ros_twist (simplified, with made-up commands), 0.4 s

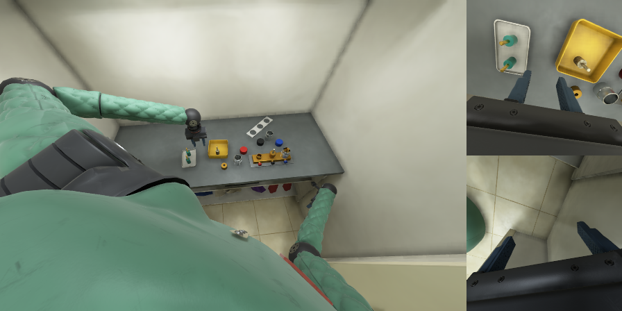R 731 -232 577, 0 0 -100, 95 -30 0, 110. L 488 538 946, 0 0 -100, 65 -76 0, 45. Base. Head 34 55. Camera 119 47 1678, 47 31 -83, 56 -83 0

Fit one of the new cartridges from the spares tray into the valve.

right_twist: {linear: {x: 0.000, y: 0.000, z: -0.001}, angular: {x: 0.00, y: 0.00, z: 0.00}}
right_gripper: {position: 0.110}
left_twist: {linear: {x: -0.150, y: 0.128, z: -0.044}, angular: {x: 0.00, y: 0.00, z: 0.00}}
left_gripper: {position: 0.045}
cmd_vel: {linear: {x: 0.000, y: 0.000}, angular: {z: 0.000}}
head: {pan: 0.00, tilt: 0.00}
